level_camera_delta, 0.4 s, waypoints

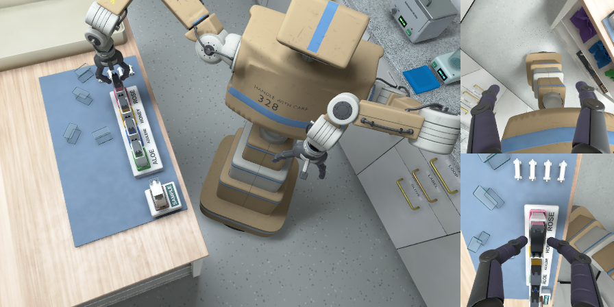R -310 1090 748, 1 100 -1, 93 0 36, 32, tips 0 -24 145, 0 24 146. L 300 959 378, 0 100 0, -95 0 32, 126, tips 0 75 146, 0 -74 147. Base. Camera 1269, 9 91 40, 100 -10 0

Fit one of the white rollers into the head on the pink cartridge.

R499465506500500500498t500502501i500498501 L500500500 B500500500
